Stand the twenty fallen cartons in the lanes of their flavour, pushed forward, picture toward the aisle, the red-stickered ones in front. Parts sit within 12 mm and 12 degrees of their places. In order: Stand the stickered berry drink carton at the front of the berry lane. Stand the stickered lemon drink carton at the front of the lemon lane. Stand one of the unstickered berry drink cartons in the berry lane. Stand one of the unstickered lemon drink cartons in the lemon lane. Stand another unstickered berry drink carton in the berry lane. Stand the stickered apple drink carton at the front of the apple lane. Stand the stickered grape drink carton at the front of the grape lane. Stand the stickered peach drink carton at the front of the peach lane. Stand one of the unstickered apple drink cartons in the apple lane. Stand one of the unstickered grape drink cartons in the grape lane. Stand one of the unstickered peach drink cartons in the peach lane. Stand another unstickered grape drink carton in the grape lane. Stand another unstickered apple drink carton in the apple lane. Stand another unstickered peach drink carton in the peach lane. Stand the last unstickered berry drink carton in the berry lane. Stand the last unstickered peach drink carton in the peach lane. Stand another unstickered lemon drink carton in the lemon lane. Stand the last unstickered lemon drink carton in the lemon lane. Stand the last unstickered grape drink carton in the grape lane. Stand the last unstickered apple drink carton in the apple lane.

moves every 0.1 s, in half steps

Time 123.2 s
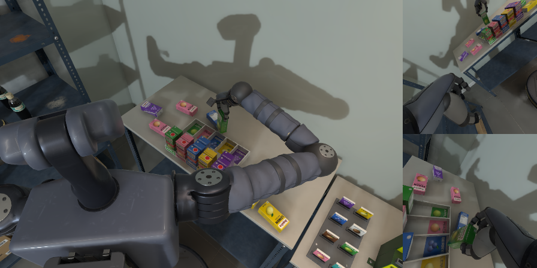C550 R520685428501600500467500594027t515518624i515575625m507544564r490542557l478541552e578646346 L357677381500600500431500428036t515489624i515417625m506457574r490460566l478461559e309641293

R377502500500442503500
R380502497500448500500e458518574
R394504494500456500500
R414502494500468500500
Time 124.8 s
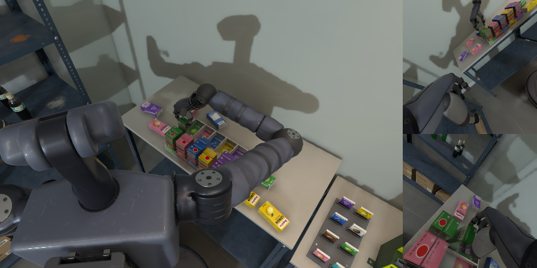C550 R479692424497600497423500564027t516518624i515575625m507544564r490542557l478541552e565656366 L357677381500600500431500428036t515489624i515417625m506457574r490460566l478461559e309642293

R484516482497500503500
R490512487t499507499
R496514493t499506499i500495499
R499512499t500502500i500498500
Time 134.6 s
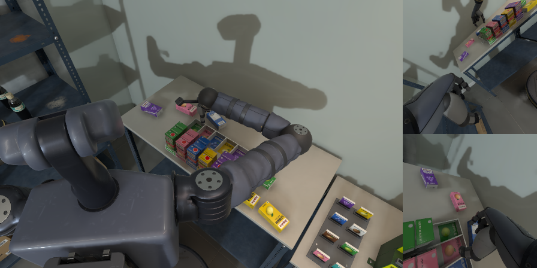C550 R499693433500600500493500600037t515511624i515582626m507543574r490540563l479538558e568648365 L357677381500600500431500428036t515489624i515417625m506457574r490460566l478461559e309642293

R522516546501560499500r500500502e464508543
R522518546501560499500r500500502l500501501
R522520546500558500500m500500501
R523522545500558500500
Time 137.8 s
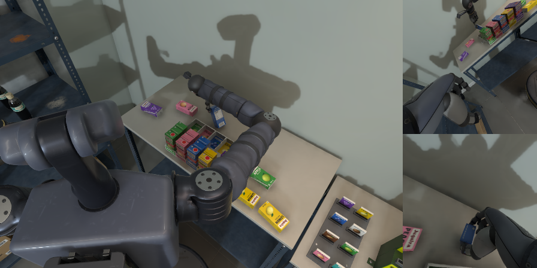C550 R514698452500600501580499560027t515518624i515575625m507543567r490540560l479540554e550652381 L356677381500600500431500428036t515489624i515417625m506457574r490460566l478461559e309642293

R517434466499462501500
R510452470497448500500
R507462470499442499500m500501498r500501499
R503470469500442500500
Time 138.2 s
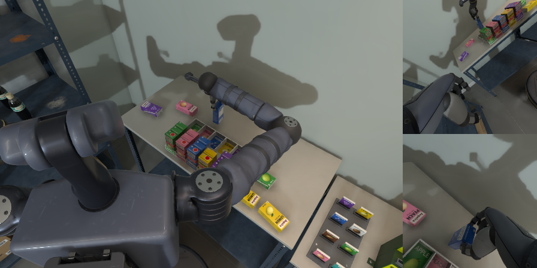C550 R516687445500600500551500586027t516518624i515575625m507544565r490541558l478541553e562647371 L357677381500600500431500428036t515489624i515417625m506457574r490460566l478461559e309642293

R498478465500442500500
R495486462500442500500e543484444
R494492460499442501500
R494494460499440501500
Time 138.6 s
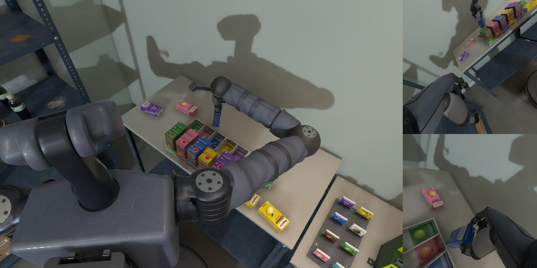C550 R515685437500600500510500600027t516518624i515575625m507544564r490542558l478541553e572644359 L357677381500600500431500428036t515489624i515417625m506457574r490460566l478461559e309642293

R493496462500440500500
R493500462500442500500
R491500460501444501500
R491500463500446503500
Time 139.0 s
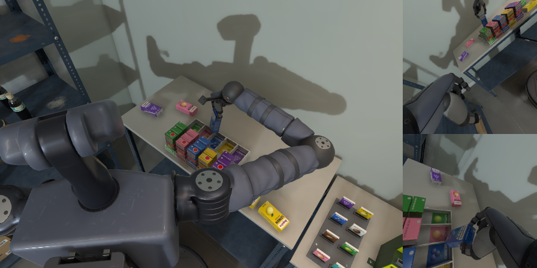C550 R514685430500600501472499596027t516518624i515575625m507544564r490542558l478541553e578643349 L357677381500600500431500428036t515489624i515417625m506457574r490460566l478461559e309642293

R491502463499450501500
R491502466500454500500
R493502468500456500500
R491502469500460500500
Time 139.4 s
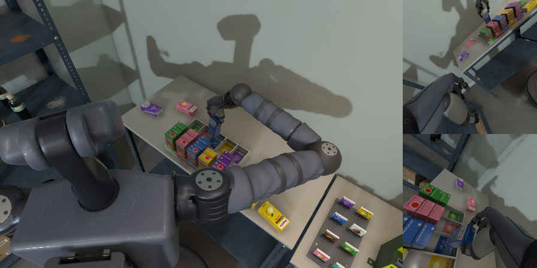C550 R512685421500600500437499577027t516518624i515575625m507544564r490542558l478541553e580642343 L357677381500600500431500428036t515489624i515417625m506457574r490460566l478461559e309642293

R493502470500464500500
R490502470499470499500
R486504466499482499500
R484506465500492500500
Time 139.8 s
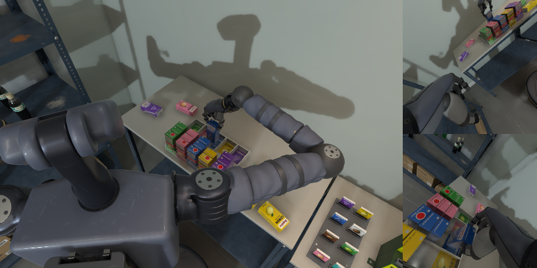C550 R510686415500600500424500565027t516518624i515575625m507544564r490542558l478541553e581642341 L357677381500600500431500428036t515489624i515417625m506457574r490460566l478461559e309642293

R490502476
R496500490
hold
hold
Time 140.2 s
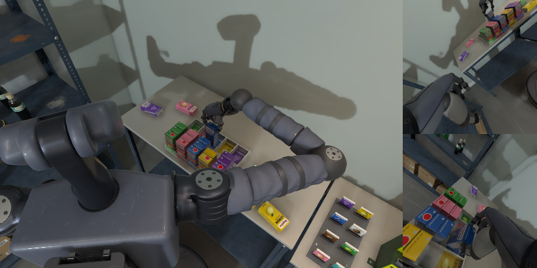C550 R508687412500600500423500564027t516518624i515575625m507544564r490542558l478541553e581642339 L357677381500600500431500428036t515489624i515417625m506457574r490460566l478461559e309642293

hold
R500510500499500501500
R499522499497500503500
R494528492494500503500
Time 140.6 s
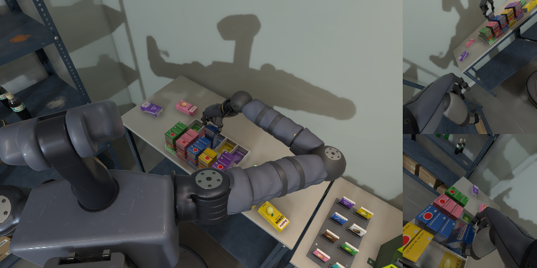C550 R508690412499600499423500564027t516518624i515575625m507544564r490542558l478541553e581642339 L357677381500600500431500428036t515489624i515417625m506457574r490460566l478461559e309642293

R489526486494500503500
R484520482497500503500
R484514482497500503500
R489514486
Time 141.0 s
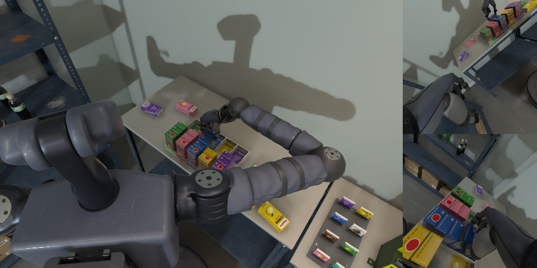C550 R505694408497600496423500564027t516518624i515575625m507544564r490542558l478541553e581643339 L357677381500600500431500428036t515489624i515417625m506457574r490460566l478461559e309642293

R494516494t500505500i500495500r500501499
R499514499t500502500i500498500r500500499
R500508500t500499500i500501500r500499500
R499504499t500498500i500502500r500499500
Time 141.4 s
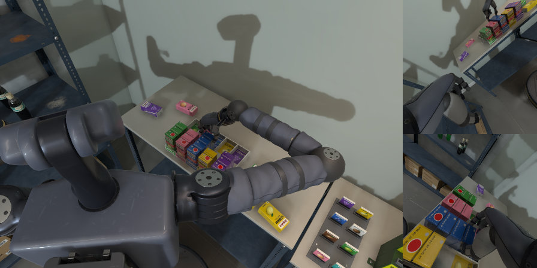C550 R505697408497600496423500564029t515516624i515576626m507544564r490541558l478541553e581644339 L357677381500600500431500428036t515489624i515417625m506457574r490460566l478461559e309642293

Rt500497500i500503500
R500502500
Ri500502500
R500496500i500502500m500499504r500500502l500499502
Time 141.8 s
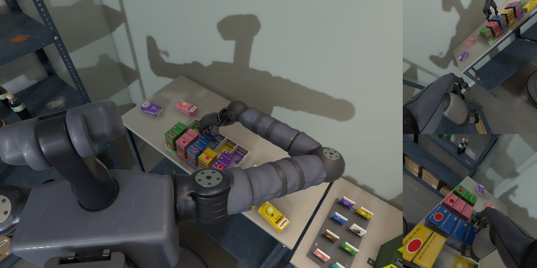C550 R505697408497600496423500564033t515514624i515578626m507544564r490541558l478541553e581644339 L357677381500600500431500428036t515489624i515417625m506457574r490460566l478461559e309642293

R500474503m500499507l500499504
R497452511500504500500m500499507r500499506l500499503
R490448535500518500500m500500506e493492527
R481456562501536499500t500497500i500503500r500500504l500500502e482494552
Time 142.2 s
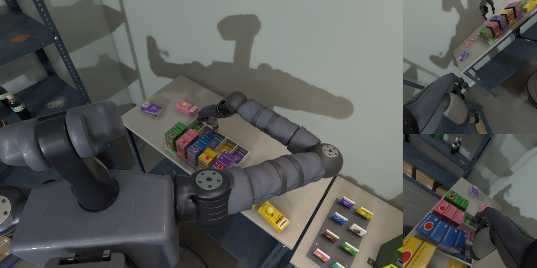C550 R503688413496600496430500571033t515514624i515580626m507543572r490540563l478540556e580643342 L357677381500600500431500428036t515489624i515417625m506457574r490460566l478461559e309642293

R475474582501550499500r500500502
R474490592501558499500i500503500m500500501r500500502
R474500592501560499500l501500502
R475506588503560497500
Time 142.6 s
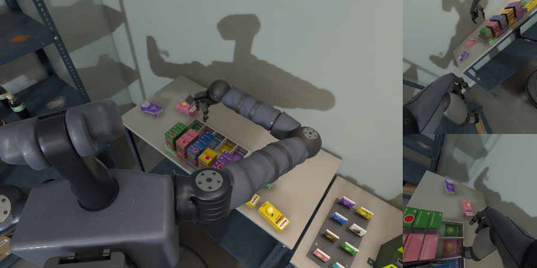C550 R497686432496600498466501594037t515511624i515583626m507543574r490540566l478539558e572644358 L357677381500600500431500428036t515489624i515417625m506457574r490460566l478461559e309642293

R477514584501560496500
R475520582501560496500
R475530582501560496500e424514577
R477540581500560497500e417516573
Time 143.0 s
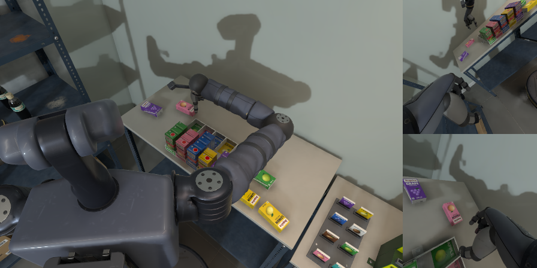C550 R492691450498600499510501600037t515511624i515583626m507543574r490540566l479540559e558648375 L357677381500600500431500428036t515489624i515417625m506457574r490460566l478461559e309642293

R478552577500562497500e413518566
R479564572500560497500
R484572560501552496500
R488576544500540497500
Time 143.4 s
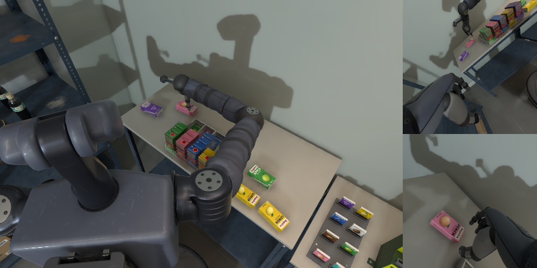C550 R487704465499600500549501587037t515511624i515583626m507543574r490540566l479540559e538653388 L356677381500600500431500428036t515489624i515417625m506457574r490460566l478461559e309642293

R493562524501522499500
R500542508501508499500
R503522500
hold
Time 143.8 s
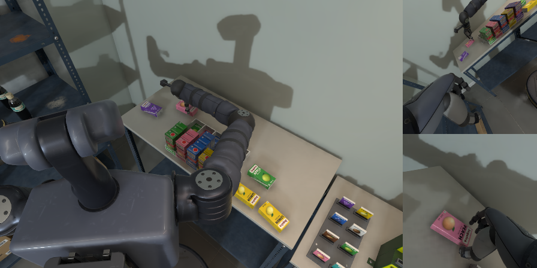C550 R487712467500600500555500584037t515511624i515583626m507543574r490540566l479540559e532657389 L357677381500600500431500428036t515489624i515417625m506457574r490460566l478461559e309642293

hold
hold
R500508497
R500516494t500505500i500496500
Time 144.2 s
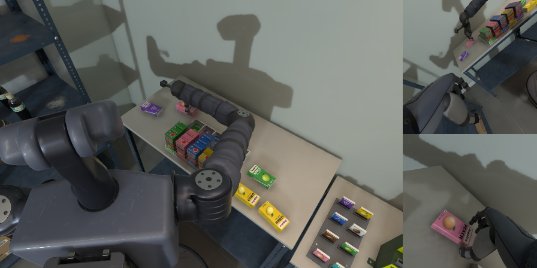C550 R487713467500600500555500584037t515511624i515583626m507543574r490540566l479540559e532658389 L356677381500600500431500428036t515489624i515417625m506457574r490460566l478461559e309642293

R501518496i500495500
R501516499t500505500
R500512500t500504500i500495500
R500506500t500503500i500498500
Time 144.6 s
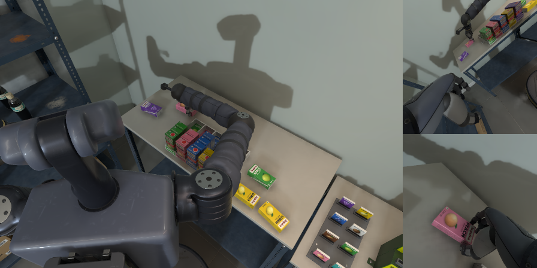C550 R487716466500600500555500584029t515517624i515578626m507543574r490540566l479540559e532659389 L357677381500600500431500428036t515489624i515417625m506457574r490460566l478461559e309642293

R500502500t500503500i501500500
Rt500500499i500498500
Rt500504499i500493499m500500499r500500499l500500499
Rt500506500i500491499m500500497r500500497l500500497
Rt500507500i501492499
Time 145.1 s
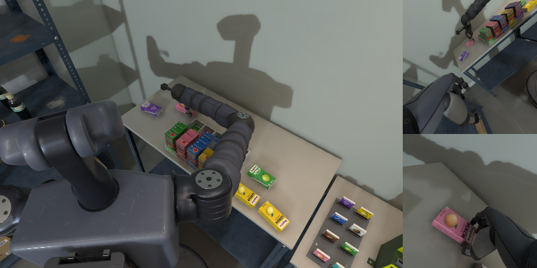C550 R487717466500600500555500584027t515517624i515575625m507543573r490540565l479540558e532660389 L357677381500600500431500428036t515489624i515417625m506457574r490460566l478461559e309642293

Rt500508499m500500497r500500497
R500496500i501493499m500500497r500500497l501501498
R500478500m500500497l501501498
R500454500t500507499m500500497r500500497l500501498e507474504
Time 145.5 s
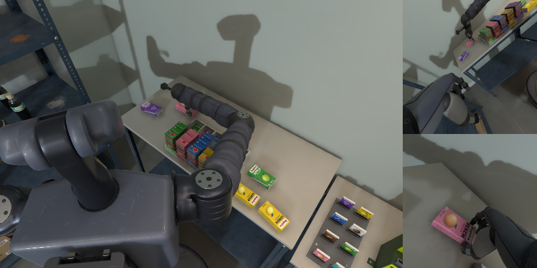C550 R487715466500600500555500584026t515518624i515575625m507543569r491540561l479540555e532659389 L357677381500600500431500428036t515489624i515417625m506457574r490460566l478461559e309642293

R501430499e509464506
R500416497m500500497r499501498l500500498e510460504
R500406494500490500500e517460500
R504406490500476500500e532456493
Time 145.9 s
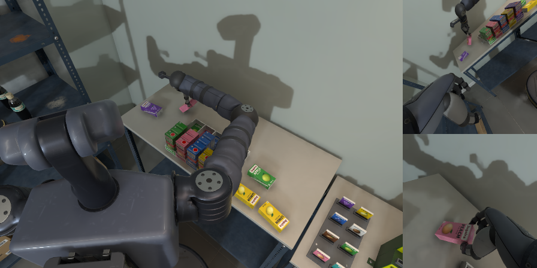C550 R487698466500600500552500585026t515518624i515575625m507543565r490541559l479541553e534651390 L356677381500600500431500428036t515489624i515417625m506457574r490460566l478461559e309642293

R508424474500462500500m500501499r500501499l500501499
R512446459500450500500
R514468452499444501500
R515484448499442501500
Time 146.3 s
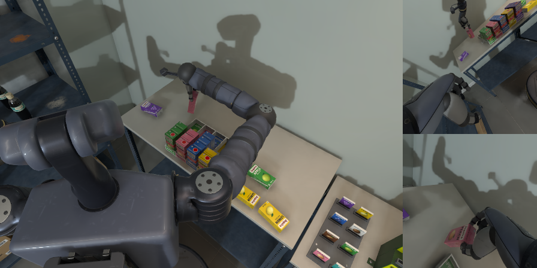C550 R489685458500600500520500598027t515518624i515575625m507544564r490541558l478542552e548646383 L357677381500600500431500428036t515489624i515417625m506457574r490460566l478461559e309642293

R515494445500442500500
R515498445500442500500
R515500445499444501500
R515500445499444501500
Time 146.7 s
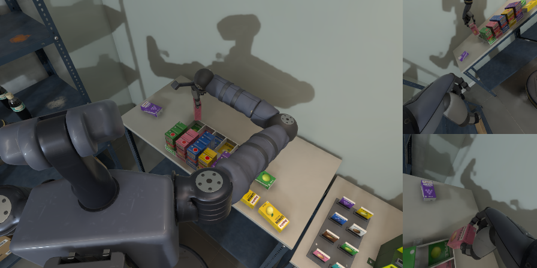C550 R492685448500600500482500598027t515518624i515575625m507544564r490541558l478542552e561646372 L357677381500600500431500428036t515489624i515417625m506457574r490460566l478461559e309642293

R514500446500444500500e543494450
R515502448500446500500e536494454
R512504450499452501500e531492460
R511504452499456501500e524494467
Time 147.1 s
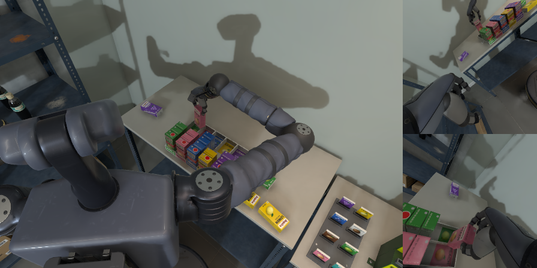C550 R496685435500600500441500581027t515518624i515575625m507544564r490541558l478542552e570645362 L357677381500600500431500428036t515489624i515417625m506457574r490460566l478461559e309642293

R508502455500462500500e520500469 Le499500499
R505502455499468499500
R500504455499480499500
R495506459
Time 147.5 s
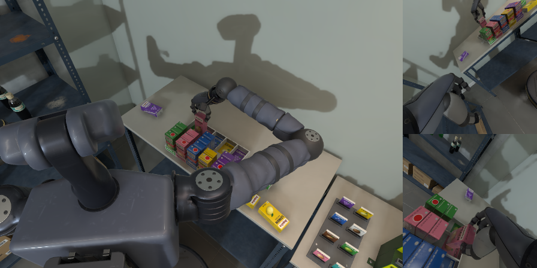C550 R497686425500600500424500565027t515518624i515575625m507544564r490541558l478542552e574645356 L357677381500600500431500428036t515489624i515417625m506457574r490460566l478461559e309642293

R496502476
hold
hold
hold
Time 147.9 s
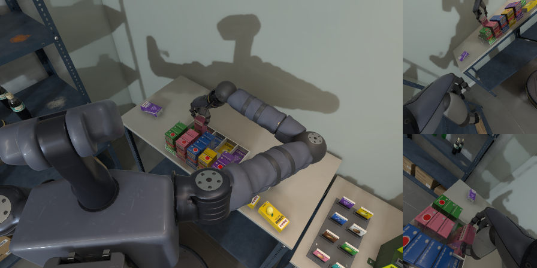C550 R497687422500600500423500564027t515518624i515575625m507544564r490541558l478542552e575645354 L357677381500600500431500428036t515489624i515417625m506457574r490460566l478461559e309642293

hold
R500510497
R499522496
R494528492
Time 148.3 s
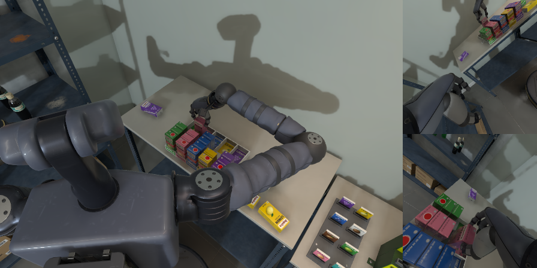C550 R497688422500600500423500564027t515518624i515575625m507544564r490541558l478542552e575646354 L357677381500600500431500428036t515489624i515417625m506457574r490460566l478461559e309642293

R489526486
R484520482
R484516482
R489512486
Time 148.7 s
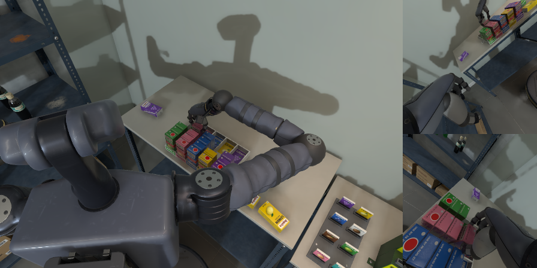C550 R494694419500600500424500564027t515518624i515575625m507544564r490541558l478542552e575647354 L357677381500600500431500428036t515489624i515417625m506457574r490460566l478461559e309642293

R496514493t501505499i501494499r500501499
R499514499t500502500i500498500r500501500
R500510500t500499500i500501500r500499500
R500504500t500498500i500502500r500499500
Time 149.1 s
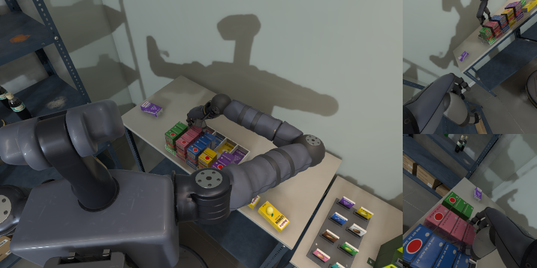C550 R493697417500600500423500564028t515517624i515576625m507544564r490542558l478542552e575648353 L357677381500600500431500428036t515489624i515417625m506457574r490460566l478461559e309642293

Rt500497500i500504500
Ri500503500
Rt500498500
hold
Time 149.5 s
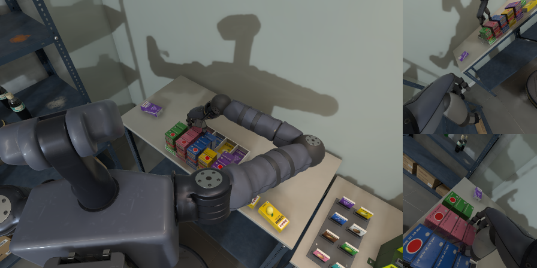C550 R493697417500600500424500564032t515515624i515579625m507544564r490541558l478542552e575648353 L357677381500600500431500428036t515489624i515417625m506457574r490460566l478461559e309642293

R500478497t500499500
R500448497t500498500i500501500
R500428500t500496500i500503500m500499504r500500502l500498502
R500422500m500500506r500499506l500499503
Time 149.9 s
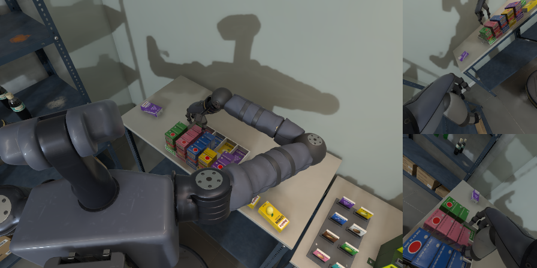C550 R493690417500600500424500564034t515513624i515580625m507544565r490541558l478542552e575646354 L357677381500600500431500428036t515489624i515417625m506457574r490460566l478461559e309642293

R500444500m500499507l500500504
R500478500m500500506l500500503
Rr500500502l500500503
Rr500500502
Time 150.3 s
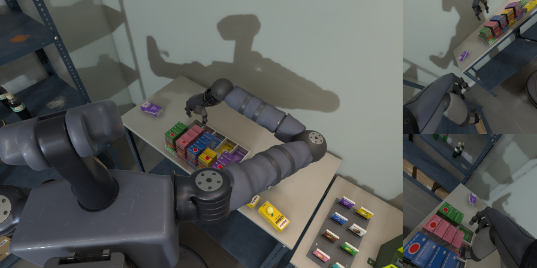C550 R493680417500600500424500564037t515511624i515582625m507543573r490540564l478540557e575644355 L357677381500600500431500428036t515489624i515417625m506457574r490460566l478461559e309642293

Rr500500502
Rr500500502l501499502 B500500496
B500500488
R500500500 B500500475
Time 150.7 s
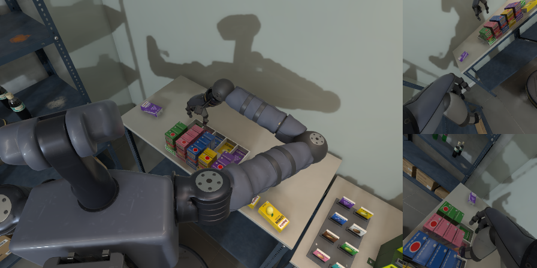C550 R494680417500600500424500565038t515510624i515582625m507544574r490540566l478540559e575644353 L357677382500600500430500428036t515489624i515417625m506457574r490460566l478461559e309642295

R503500500 B500500463
L504498501 B500500453
R504500499 B500500444
L501500501 B500500437
